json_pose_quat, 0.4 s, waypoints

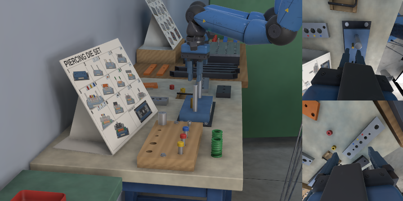R 520 -320 112, 0 0 -100, -57 -82 0, 94. L 497 -17 120, 0 0 -100, -99 16 0, 22. Base. Camera 341 1611 513, 18 -94 -28, -98 -19 -1
{"right": {"position": [0.520, -0.320, 0.112], "rotation": [0.002, -0.954, 0.299, 0.000], "gripper": 0.094}, "left": {"position": [0.497, -0.017, 0.120], "rotation": [0.002, 0.647, -0.762, 0.001], "gripper": 0.022}, "base": [0.000, 0.000, 0.000]}

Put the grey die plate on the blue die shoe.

{"right": {"rotation": [0.001, -0.954, 0.299, 0.000]}, "left": {"rotation": [0.001, 0.647, -0.762, 0.001]}, "base": [0.013, 0.006, 0.025]}
